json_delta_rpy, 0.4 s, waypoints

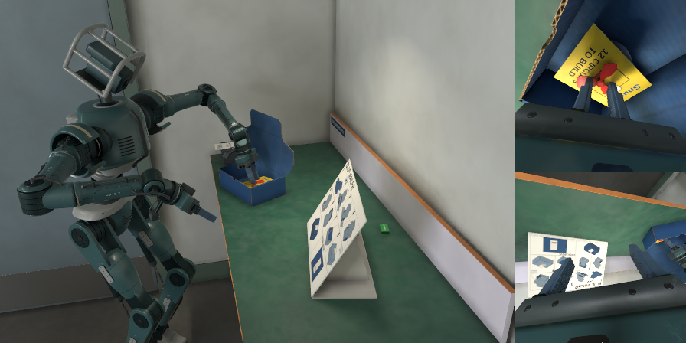R 496 -212 227, 38 59 -71, -85 53 -1, 93. L 428 352 66, 31 -2 -95, 8 100 1, 25. Base. Camera 1160 -1322 944, -36 83 -42, 93 37 -6

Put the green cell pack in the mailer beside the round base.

{"right": {"position": {"x": 0.2, "y": -0.1, "z": 0.0}}, "left": {"position": {"x": 2.4, "y": -14.7, "z": 76.9}, "rotation": {"roll": 0.0, "pitch": -0.1, "yaw": 0.5}}}
